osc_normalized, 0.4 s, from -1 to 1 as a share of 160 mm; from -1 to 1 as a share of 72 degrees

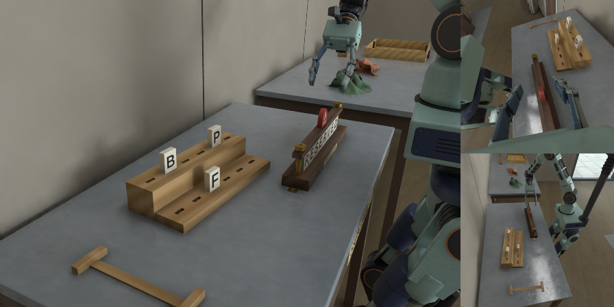R 329 -138 1024, 0 73 -68, 100 0 0, 75. Base. Camera 84 958 1292, 40 -82 -41, -89 -45 1

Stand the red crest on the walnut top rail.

[0.006, -0.119, 0.266, 0.000, 0.000, 0.000, -0.16, 0.000, 0.000, 0.000]
